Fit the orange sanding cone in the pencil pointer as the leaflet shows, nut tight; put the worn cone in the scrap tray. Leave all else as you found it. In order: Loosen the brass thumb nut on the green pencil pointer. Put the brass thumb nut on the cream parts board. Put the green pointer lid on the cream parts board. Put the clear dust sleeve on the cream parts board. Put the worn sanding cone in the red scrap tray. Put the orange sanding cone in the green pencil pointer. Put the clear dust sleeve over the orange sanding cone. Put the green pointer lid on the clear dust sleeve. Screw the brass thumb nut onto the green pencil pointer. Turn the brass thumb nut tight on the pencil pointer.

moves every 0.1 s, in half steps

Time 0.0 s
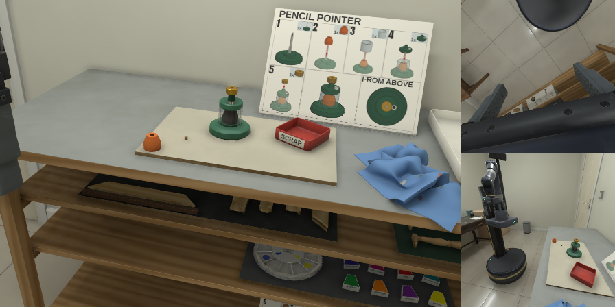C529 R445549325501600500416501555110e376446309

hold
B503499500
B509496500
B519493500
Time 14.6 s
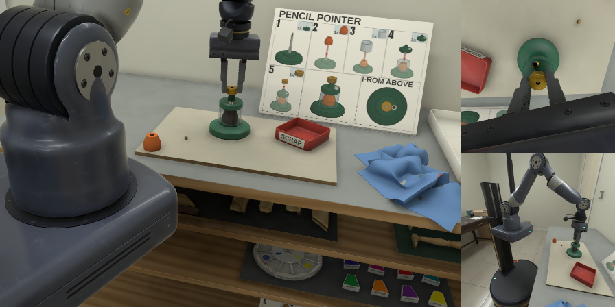C529 R504584483501600500401501486027e478474423

R499498498500390503500
R499498498501390502500
R499498498501392502500
R499498498501390502500
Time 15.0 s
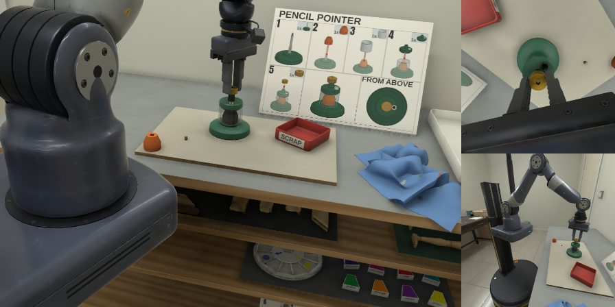C529 R504584483501600500436500423027e478474423

R499498498501392502500
R499498498500392503500
R499498498498390501500
R499498498500390500500
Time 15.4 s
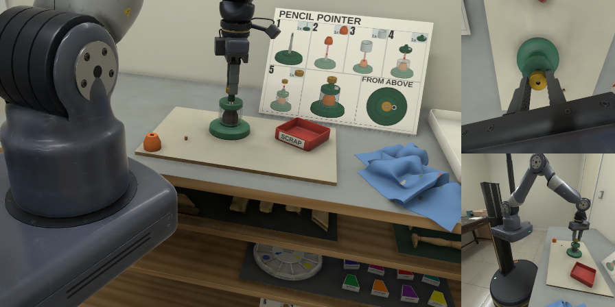C529 R504584483500600500523500403027e478474423

R499498498501392502500
R499498498501400502500
R499498498500438500500
R499498498500476500500
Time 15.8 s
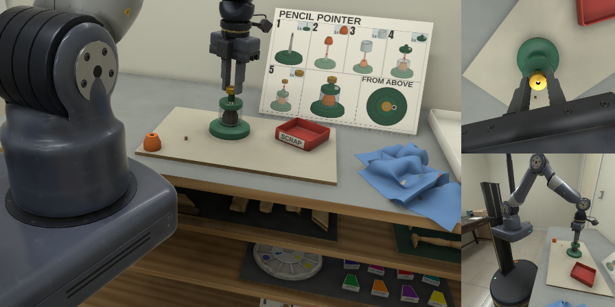C529 R504584483500600500579500439027e478474423

hold
hold
R499498498500502500511
hold
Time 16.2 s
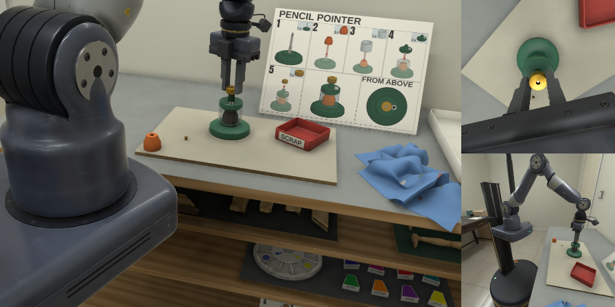C529 R504584483500600500580500440029e478474423

hold
R500498497
R500498497500506500500
R500498497500546500500
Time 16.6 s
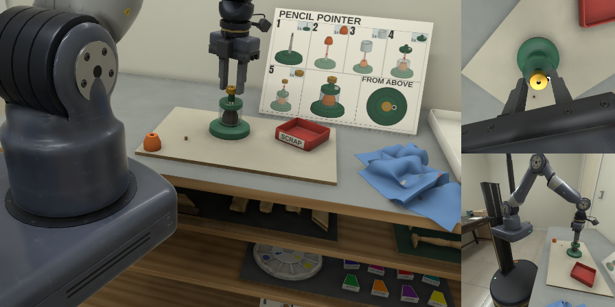C529 R504584483500600500579500439038e478474423

R500498497500588500500
R500498497500606500500
R500498497500608500500
R502498499499608498500
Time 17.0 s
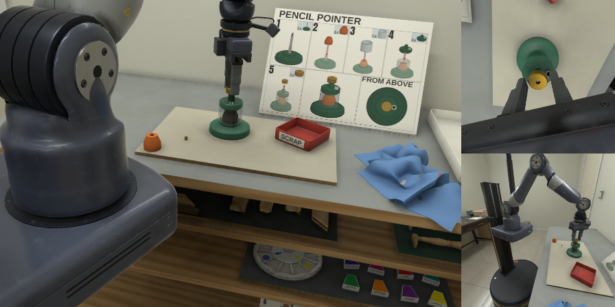C529 R504584483500600500518500402038e478474423

R502498499499610498500
R499500498502610499500
R499500498502610499500
R500498497500610500500
